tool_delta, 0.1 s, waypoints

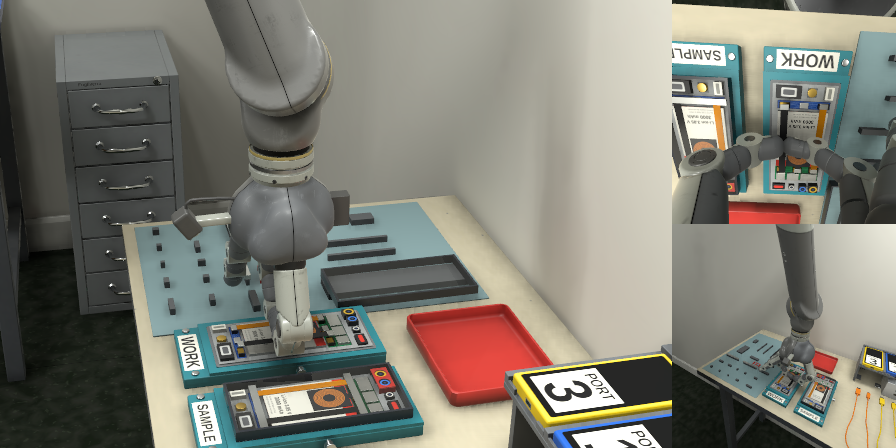R -46 561 900, 0 100 0, -24 0 97, 0, tips 0 -12 158, 30 121 161, 0 9 160, -30 120 161. Base. Camera 590, 1 44 90, 100 -1 0

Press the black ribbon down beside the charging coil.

R500500501500500500500t500501499i500500499m500498499r500500499 B501500500
